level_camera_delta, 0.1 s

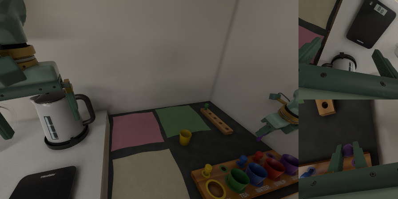R 473 384 388, -7 95 31, 97 -1 24, 21. L -226 179 211, 0 100 0, -88 0 -47, 110. Base. Head -28 30. Camera 1362, 0 50 87, 100 0 0

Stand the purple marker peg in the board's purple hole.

R513504469499499500494 L500500500500500500500 B500500500
